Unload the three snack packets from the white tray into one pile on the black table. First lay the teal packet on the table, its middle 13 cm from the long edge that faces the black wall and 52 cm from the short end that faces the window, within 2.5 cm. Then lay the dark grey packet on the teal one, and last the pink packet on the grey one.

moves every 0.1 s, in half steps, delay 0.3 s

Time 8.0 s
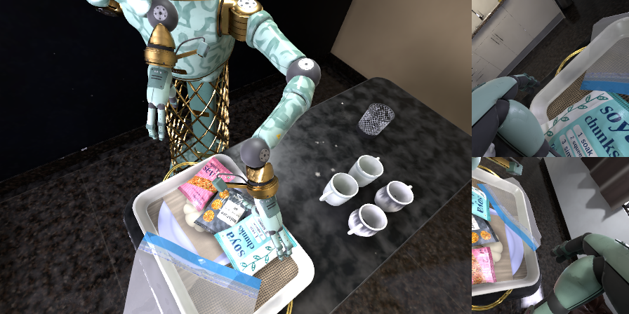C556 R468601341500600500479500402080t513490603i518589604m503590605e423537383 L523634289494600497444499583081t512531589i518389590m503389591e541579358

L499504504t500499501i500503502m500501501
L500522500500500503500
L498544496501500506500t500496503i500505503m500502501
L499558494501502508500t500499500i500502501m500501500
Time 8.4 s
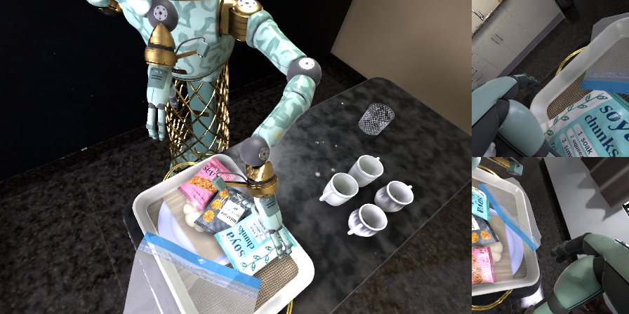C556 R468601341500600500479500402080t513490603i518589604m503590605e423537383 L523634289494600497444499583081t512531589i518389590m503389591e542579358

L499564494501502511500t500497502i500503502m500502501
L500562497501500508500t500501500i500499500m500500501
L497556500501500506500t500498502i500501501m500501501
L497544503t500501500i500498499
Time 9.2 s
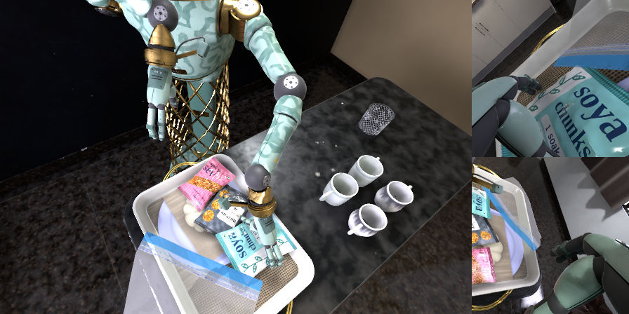C556 R468601341500600500479500402080t513490603i518589604m503590605e423537383 L522656287485599499445493583081t513528592i518393593m503392593e535589356

L495502506496498489500
L498502506
hold
Lt500499500
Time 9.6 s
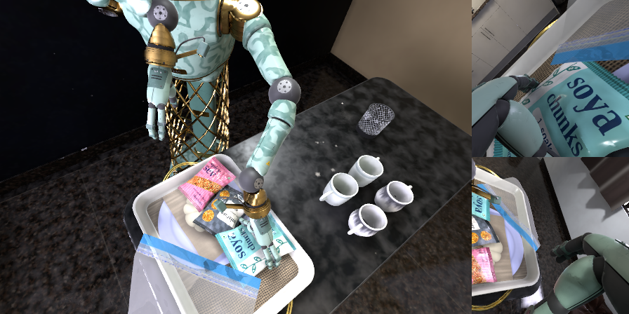C556 R468601341500600500479500402080t513490603i518589604m503590605e423537383 L522658287492600497445498583081t513529592i518392592m503392593e533590356

hold
Lt500499500
hold
hold
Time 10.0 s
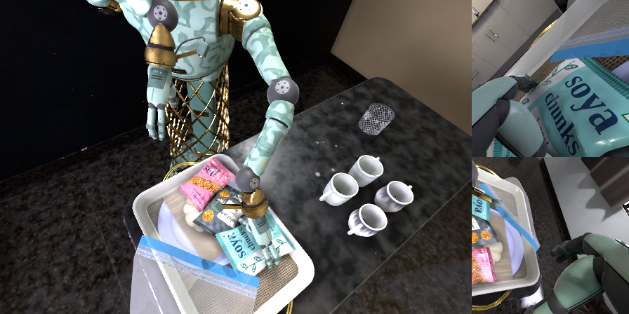C556 R468601341500600500479500402080t513490603i518589604m503590605e423537383 L522659288494600496444500583081t513529591i518392592m503392593e533590355

hold
hold
hold
hold
Lt500499501
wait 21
Lt499499501
hold
hold
hold
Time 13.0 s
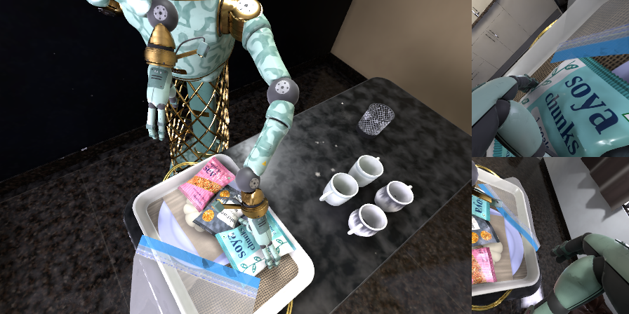C556 R468601341500600500479500402080t513490603i518589604m503590605e423537383 L522659288494600496444500583081t513529591i518392592m503392593e533590355

hold
hold
Lt501500500
hold
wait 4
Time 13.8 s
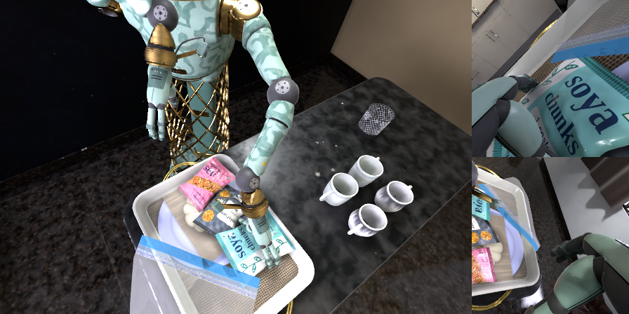C556 R468601341500600500479500402080t513490603i518589604m503590605e423537383 L522659288494600496444500583081t513529591i518392592m503392593e533590355

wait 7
Lt500500499
hold
hold
hold
Lt500500501
Lt500501500
hold
hold
hold
hold
hold
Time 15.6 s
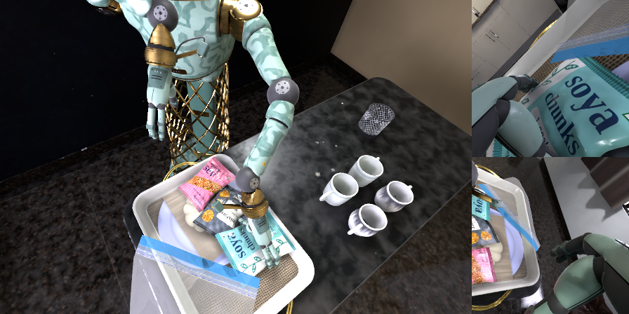C556 R468601341500600500479500402080t513490603i518589604m503590605e423537383 L522659288494600496444500583081t513530590i518392592m503392593e533590355

hold
hold
hold
Lt500500499
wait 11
Lt499500500
hold
hold
Lt500501499
hold
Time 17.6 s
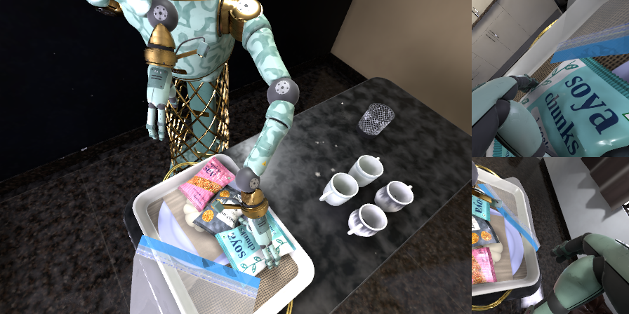C556 R468601341500600500479500402080t513490603i518589604m503590605e423537383 L522659288494600496444500583081t512531589i518392592m503392593e533590355

hold
Lt500502499
Lt501499502i500503502
Lt501496504i500505503m500502501
Lt501493505i500507504m500503501
Lm500503502
Lt500496503
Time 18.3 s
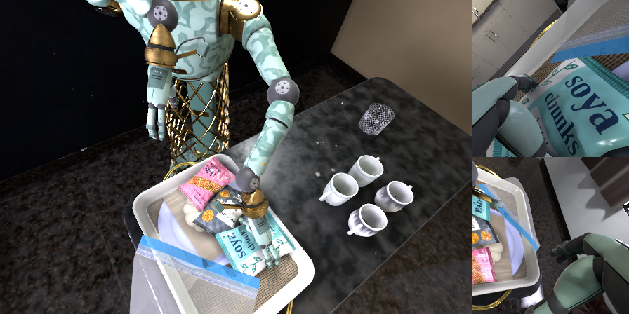C556 R468601341500600500479500402080t513490603i518589604m503590605e423537383 L522659288494600496444500583081t512530590i518395594m503392593e533590355

Lt500499501i500501501m500500501
hold
Lt500501500
Li500499500
hold
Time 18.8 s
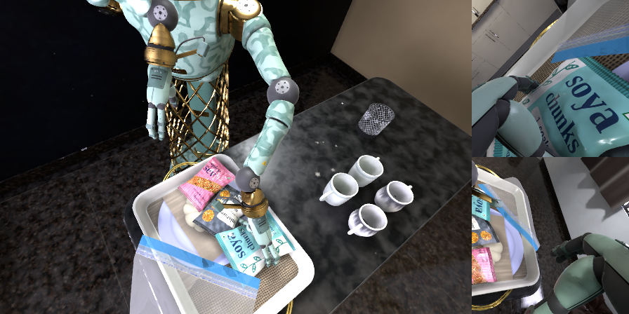C556 R468601341500600500479500402080t513490603i518589604m503590605e423537383 L522659288494600496444500583081t513527593i518398596m503394595e533590355

Li500501500m500501501
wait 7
L499494504
L499490504500502500500t500497502i500502502m500502501
L499488504t500494504i500504503m500503502
L498488506t500492505i500506503m500504502
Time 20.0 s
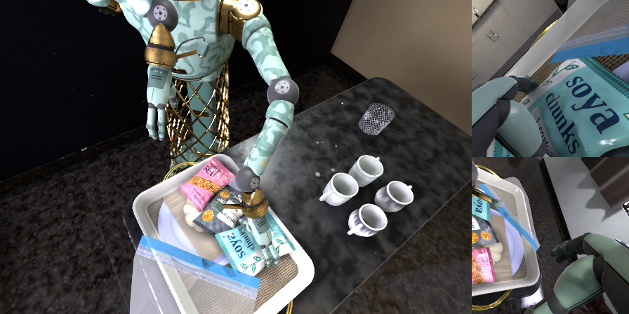C556 R468601341500600500479500402080t513490603i518589604m503590605e423537383 L522659288494600496444500583081t513527593i518398596m503394595e533590355

L498490506t500492505i500506503m500504502
L499492504t500494503i500505502
L499494504t500495502i500504502m500503501
Lt500495502i500504502m500503501
